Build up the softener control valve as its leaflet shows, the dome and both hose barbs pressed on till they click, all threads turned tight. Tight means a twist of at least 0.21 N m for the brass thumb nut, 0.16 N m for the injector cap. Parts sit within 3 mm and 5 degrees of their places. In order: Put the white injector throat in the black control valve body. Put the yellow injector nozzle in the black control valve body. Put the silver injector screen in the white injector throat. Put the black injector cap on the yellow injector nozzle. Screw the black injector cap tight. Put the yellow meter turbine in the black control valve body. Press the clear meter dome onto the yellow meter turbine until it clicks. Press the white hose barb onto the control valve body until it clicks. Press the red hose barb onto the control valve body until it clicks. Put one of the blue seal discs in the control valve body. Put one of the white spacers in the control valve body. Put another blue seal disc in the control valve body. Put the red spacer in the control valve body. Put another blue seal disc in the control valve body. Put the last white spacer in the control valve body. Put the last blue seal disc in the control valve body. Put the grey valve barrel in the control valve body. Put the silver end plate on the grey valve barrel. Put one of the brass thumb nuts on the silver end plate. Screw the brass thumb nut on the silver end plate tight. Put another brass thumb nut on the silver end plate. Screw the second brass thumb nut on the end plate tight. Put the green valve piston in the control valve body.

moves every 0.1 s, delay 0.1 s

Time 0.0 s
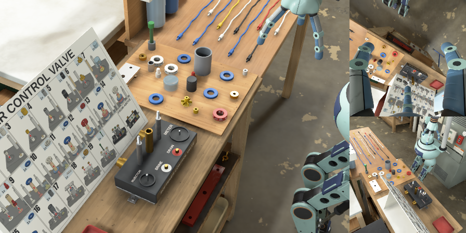C545 R574674493500600500461500408142t500418647i571541647m429541647e650601534

hold
R500501500
Re499493499
R500501500e499487498
Re499483498
R499501501e498485497
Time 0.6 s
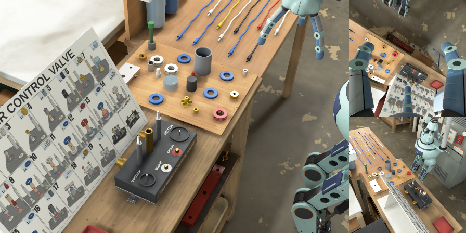C545 R574674493500600500461500408142t500418647i571541647m429541647e650597533

Re499488498
hold
hold
hold
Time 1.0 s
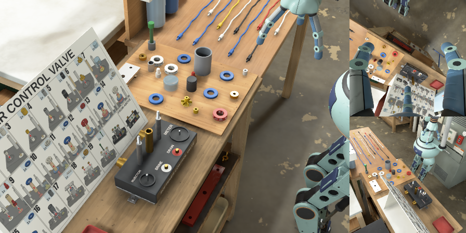C545 R574674493500600500461500408142t500418647i571541647m429541647e649593532

hold
hold
hold
B501502500
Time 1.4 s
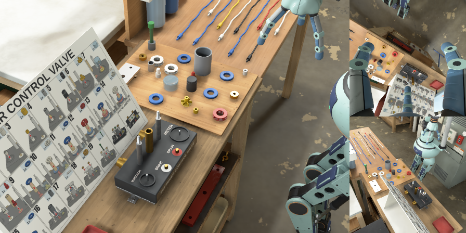C545 R574674493500600500461500408142t500418647i571541647m429541647e650594533

B502506499
B505511498
B507516498
B509520497
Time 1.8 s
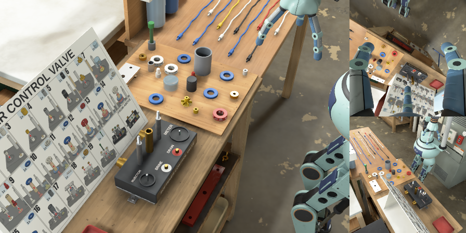C545 R573674492500600500460500408142t500418647i571541647m429541647e648594531

B511525496
B512528496
B513531495
B515534495
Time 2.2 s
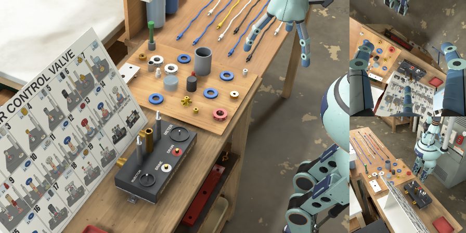C545 R562674484500600500459500409142t500418647i571541647m429541647e637594521

B516536494
B516537494
B516537494
B516536495
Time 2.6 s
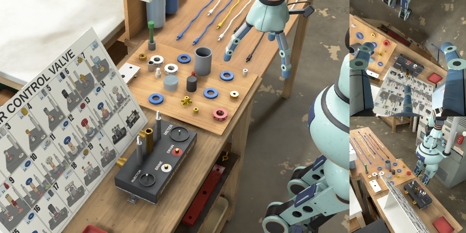C545 R550674475500600500458500409142t500418647i571541647m429541647e627594512

B515535495
B514533495
B513530495
B512527496
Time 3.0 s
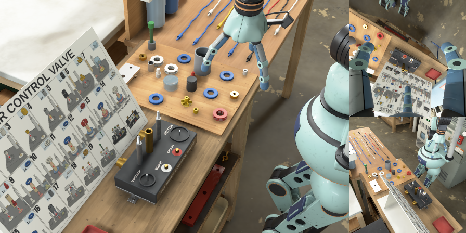C545 R536674464500600500456500410142t500418647i571541647m429541647e612594499

B511524497
B508520497
B506515497
B504510498
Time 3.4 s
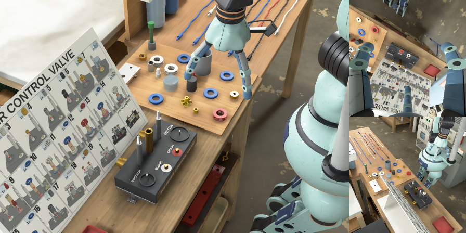C545 R528674458500600500455500410142t500418647i571541647m429541647e606594493

hold
hold
hold
hold
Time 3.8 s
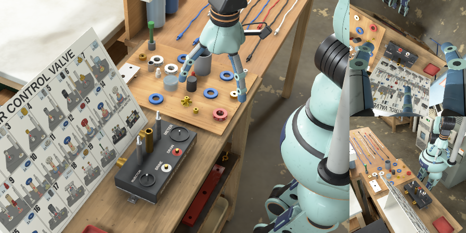C545 R526674457500600500455500411142t500418647i571541647m429541647e604594492

hold
hold
hold
hold
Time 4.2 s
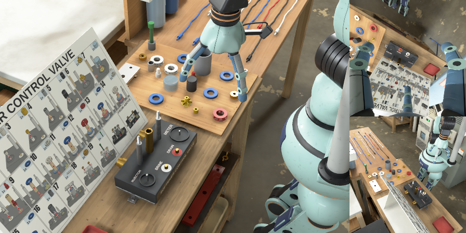C545 R526674457500600500455500411142t500418647i571541647m429541647e604594492

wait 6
R502503505500501500500t500502500i498499500m502499500
R504507512500502500500t500512500i490494500m510494500
R506511519500502500500i490494500m510494500
R508514524500503500500t500510500i491495500m509495500
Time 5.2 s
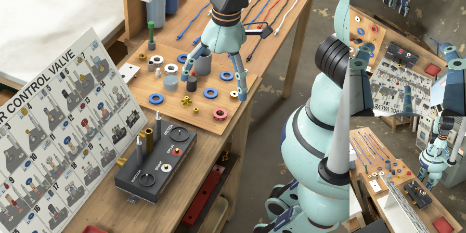C545 R527675459500600500454500411141t500422647i568539647m432539647e605594492

R509516527500504500500t500507499i491495499m509495499
R509517529500504500500t500506500i491495500m509495500
R510518530501504500500t500505500i491495500m509495500
R510518531501504500500t500506500i490494500m510494500
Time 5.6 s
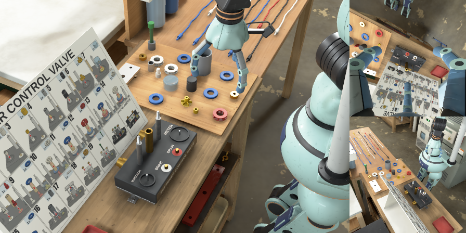C545 R531682470500600499449500414113t500434647i555532647m445532647e611594493

R510518531501504500500t500507500i490494500m510494500
R510518530500505500500t500508500i490494500m510494500
R510519530500505500500t500508500i490494500m510494500
R510519530501504500500t500508500i490494500m510494500
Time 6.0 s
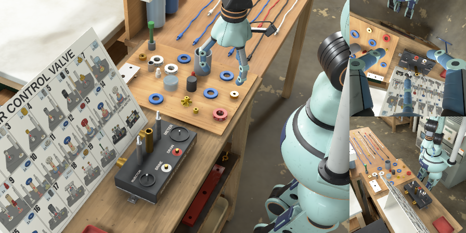C545 R535690484500600499444499417091t500442647i544525647m456525647e615594492

R510518530501504500500t500508500i489494500m511494500
R510518530501504500500t500508500i489494500m511494500
R510519530501504500500t500511500i489494500m511494500
R510519530501504500500t500512500i495497500m505497500
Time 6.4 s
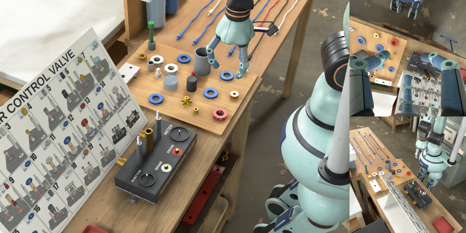C545 R540699499500600499438499421063t500453647i531518647m469518647e614594488

R509519530501504500500t500512500i495497500m505497500
R509519530501504500500t500512500
R510519530501505500500t500504499i493496498m507496498
R510519530501505500500t500515495i479488491m521488491
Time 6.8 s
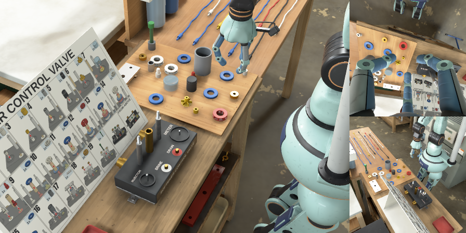C545 R543707510500600499434499425046t500466647i525515647m475515647e610593488

R510519530501504500500t500504499i495497498m505497498
R509519530501504499500t500515495i486492493m514492493
R509520530501504499500t500497503i511507505m489507505
R509520530501504500500
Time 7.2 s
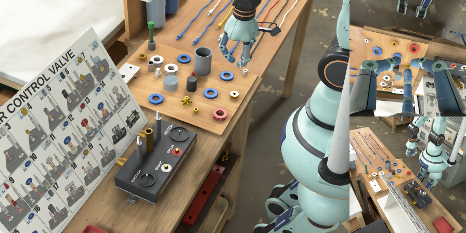C545 R548715523500600499429499429021t500476644i513508643m487508643e602594490

R509520529501504500500m488507505
R509520530501504500500t500497501
R509520530502504500500
R509520529501504500500i501500500
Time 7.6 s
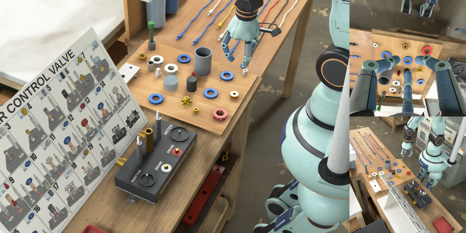C545 R552725538500600499425499434038t500473647i523514647m477514647e592596500

R509521529501504500500
R509521529501504500500
R509521529501504500500
R509522528501504499500
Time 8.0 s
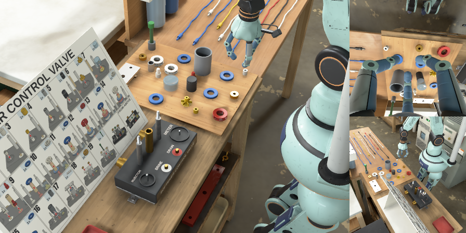C545 R556734550500600499421499439039t500472647i523514647m477514647e585600512

R509523527501504499500
R508523526501504500500
R507522523501503500500
R506521518500502500500
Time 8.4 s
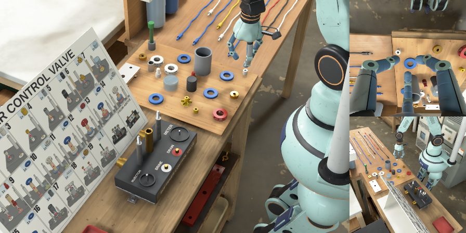C545 R560743561500600500418500443039t500472647i524514647m477514647e581605522

R504517512500502500500
R502512507
R501506503
R501502500501500500500
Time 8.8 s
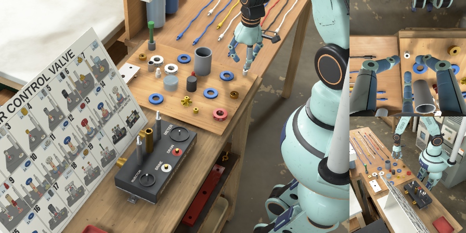C545 R561750567500600499416500446039t500472647i524514647m477514647e578610531

hold
hold
R502507499t500505500i495497500m504497500
R503514498
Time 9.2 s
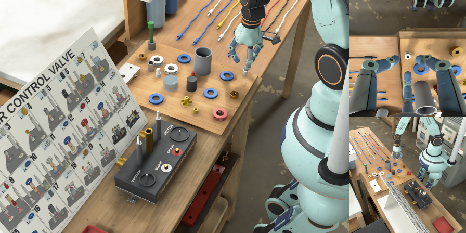C545 R562751567500600500416500446039t500472647i523514647m477514647e578611532

R503516498t500505500i495497500m504497500
R501514499t500505500i495497500m505497500
R500511500t500505500i495497500m505498500
R500508500t500505500i495497500m505498500
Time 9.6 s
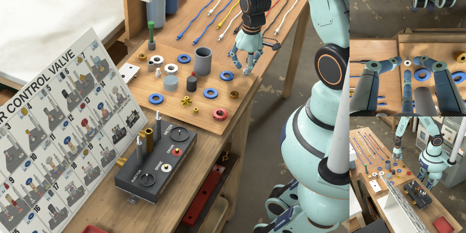C545 R563757566500600500416500446027t500478647i518511647m481511647e576614535

R500504500t500505500i495497500m505497500
Rt500505500i495497500m505497500
Rt500505500i495497500m505497500
Rt500505500i494497500m505497500
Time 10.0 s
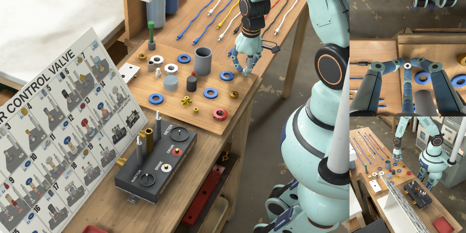C545 R563759566500600500416500446015t500484647i513507647m487508647e575616537

R500499500t500503498i495497497m504498497
R500496500t500506496i491495494m508495494
R500493500t500509495i487492491m512493492
R500487500i488493493
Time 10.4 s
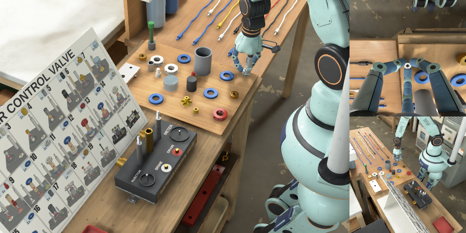C545 R563758566500600500416500446011t500486646i511506647m488507646e576614535

R499482498t500508496
R497477490m511495494
R493474481
R488474469
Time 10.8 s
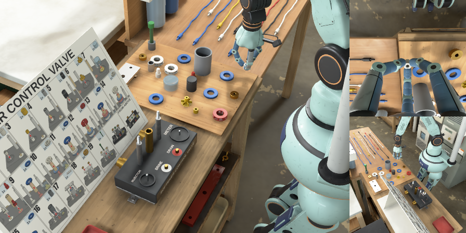C545 R562751564500600500416500446011t500486646i511506647m488506646e578610530

R484475459
R482477454
R481480453
R480482453
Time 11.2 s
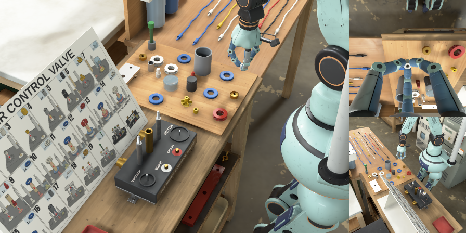C545 R556740548500600501416501446011t500486646i511506647m488507646e582602513

R478483453
R477484453
R476485453
R475487453
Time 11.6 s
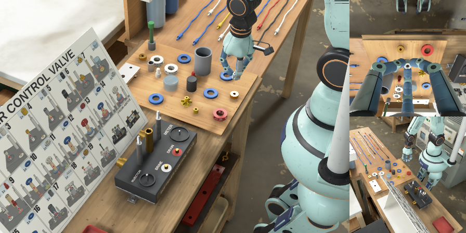C545 R547732528500600501416501446011t500486646i511506647m488507646e587597500

R474488454
R472488454
R471490454
R470491454
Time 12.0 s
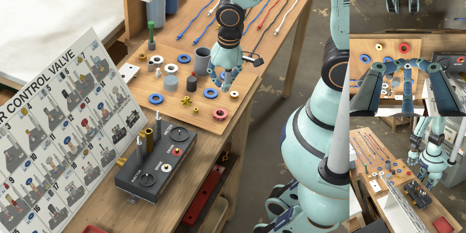C545 R534726505500600501416501446011t500486646i511506647m488507646e588596493

R470492455
R469493455
R467494455
R466496455
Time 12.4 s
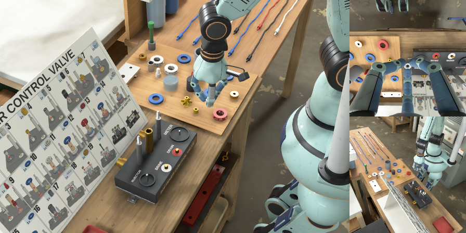C545 R521722486500600501416501446011t500486646i511506647m488507646e581598489

R466498457
R465500457
R464502457
R463506458
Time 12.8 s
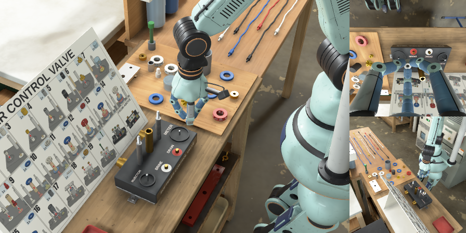C545 R509721469500600501416501446011t500486646i511506647m488507646e572601484

R463510461
R466514465
R469519469
R476523475
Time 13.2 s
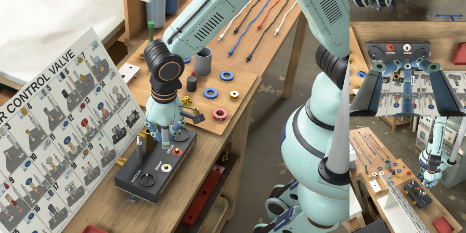C545 R494725453501600501416501446011t500486646i511506647m488507646e558610476

R482526482
R489526490
R495523495i488493492m510495495
R498513498
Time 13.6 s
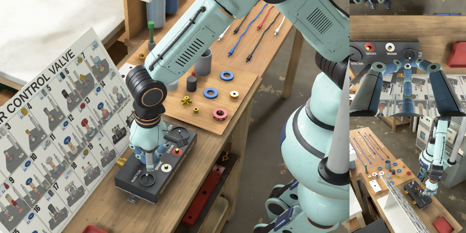C545 R485737444501600500416501446011t500486646i511506647m488507646e547620469

hold
R500501500
hold
R499500500
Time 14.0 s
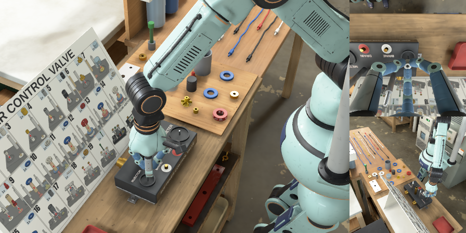C545 R485739444500600500416500446011t500486646i511506646m488507646e546620469

R497500501
R495501502
R496502501
hold
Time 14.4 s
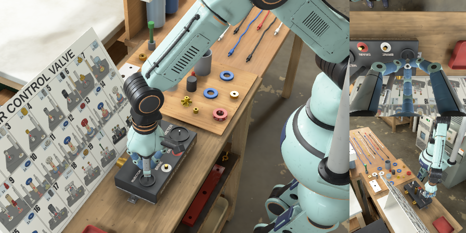C545 R483740444500600500416500446011t500486646i511506646m488507646e545621469

R500500500
hold
Ri488494493
R500503500
R501505500499500501500
R501506500
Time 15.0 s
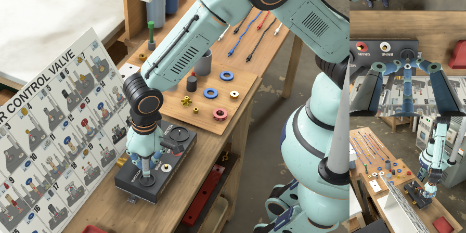C545 R483740444500600500416500446011t500487646i511506646m488507646e545621469

R500505501
R499506500
R500506500
R500504500
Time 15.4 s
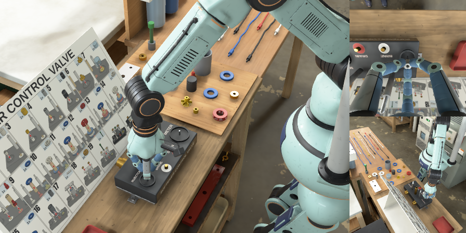C545 R484743444499600499416499446011t500487646i511506646m488507646e544622469

hold
R500500500
hold
R500501500
R500506500
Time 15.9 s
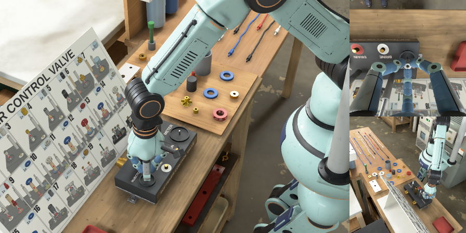C545 R484744444499600499416499446011t500487646i511506646m488507646e544623469

R500511500
R500512500
R500510500
R500506500
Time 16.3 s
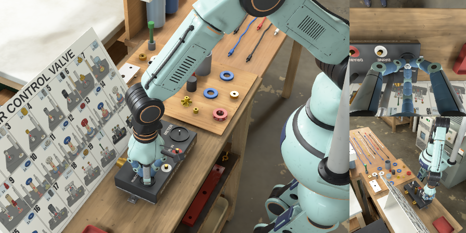C545 R484748444499600499416499446011t500487646i511506646m488507646e542625468

hold
R500500500
hold
Rt500506497i491495495m508496496
R500499500t500502499i497498499m503499499
R500498500t500499500i501501500m499501500
R500495500t500497500i503502500m497502500
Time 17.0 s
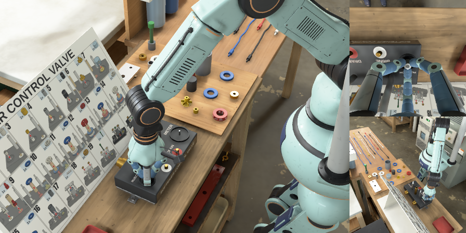C545 R484749444499600499416499446011t500486646i511506646m488507646e542625468

R500493500t500495500i504502500m496502500
R500490500t500486500i513507500m488507500
R501486501t500489500i511506500m490506500
R505478502i508505500m493504500
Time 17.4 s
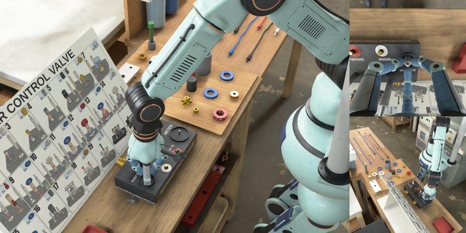C545 R484746444499600499416499446023t500480646i516509647m483510646e543624468

R510472505500499499500t500498500i503502500
R519472510
R527476515500498500500
R535483521501498500500
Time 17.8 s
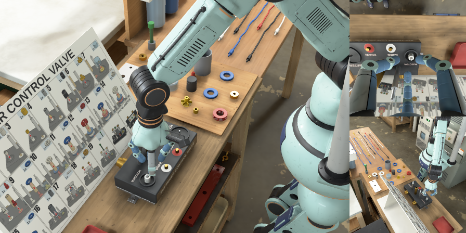C545 R488735447499600499417499445039t500473646i524514647m477513646e550616471

R539489527501498500500
R541496533500497499500
R539501537500497499500
R535506541500497499500
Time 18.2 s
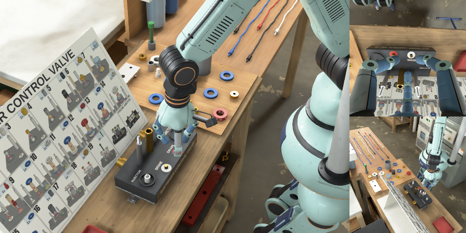C545 R504730458499600499419498442039t500472646i524514647m477513646e563606479

R531509544501497499500
R525512546501497499500
R519515548501496500500
R513517550501497500500
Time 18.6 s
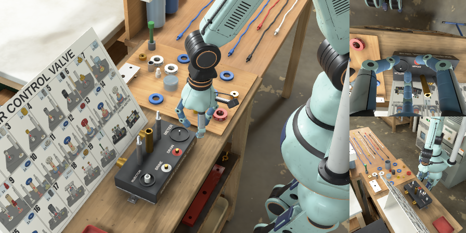C545 R518734477499600499421499438039t500472646i524514647m477513646e570602486

R509518551501497500500
R503520551501497500500
R499521551501497500500
R495523550501498500500
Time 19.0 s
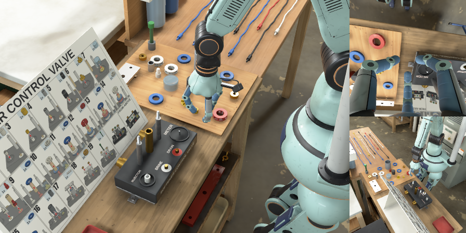C545 R522743501499600499425499434039t500472646i524514647m477513646e565606498

R493524545501498500500
R492522534501498500500
R494518521
R497510510
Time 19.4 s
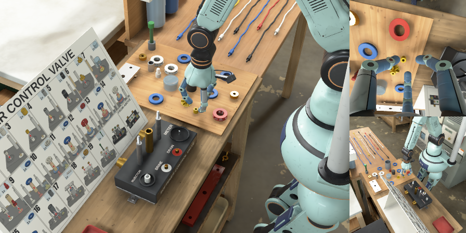C545 R520752518500600499427499432039t500472646i524514647m477513646e556613507

hold
hold
hold
R498506499t500504500i495497500m504498500
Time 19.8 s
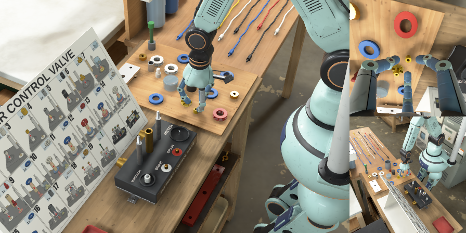C545 R519754520499600499427499432039t500472646i524514647m477513646e556613507

R498511498
R498513499501500499500t500504500m504498500
R499511500t500504500i495497500m504498500
R500508500500500500500t500504500i495497500m504498500
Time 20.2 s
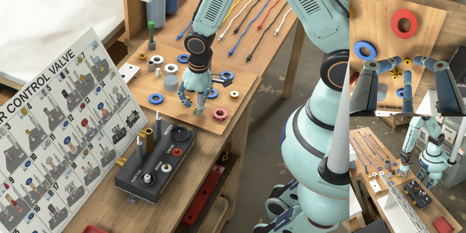C545 R518758520500600500427500432030t500477646i519511647m480512646e552616508

R500506500t500504500i495497500m504497500
R500503500t500504500i495497500m504497500
R500501500t500504500i495497500m504497500
Rt500504500i495497500m504498500
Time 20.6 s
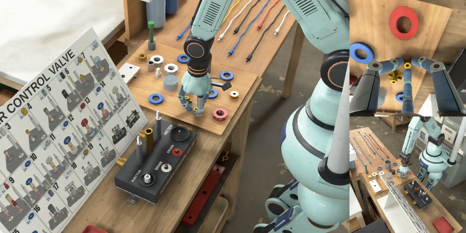C545 R518760519500600500427500432020t500481646i515508647m484509647e551618508

Rt500504500i495497499m504498500
Rt500504500i495497499m505498500
R500499500t500501500i497498499m502499499
R500496500t500504498i493496496m506496496
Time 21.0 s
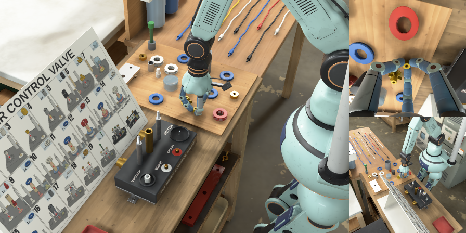C545 R519760519500600500427500432013t500484647i511506647m487507647e551617508

R500492500t500507496i489494494m510494494
R500487500t500509496i488493493m511494494
R500482498
R499478489500501500500t500508496i490494494
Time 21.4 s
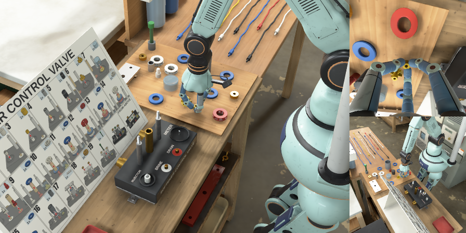C545 R519757520500600500427500432010t500485646i509506647m488507646e553615508

R499476479
R497474467500502500500
R494474458
R492476454499502499500
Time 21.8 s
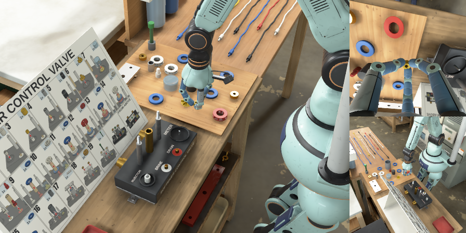C545 R518746511500600500426500433010t500485646i509506647m489507646e561608501

R490478453499503499500
R487479453499503500500m509493494
R484480453499503500500
R482482453499503500500
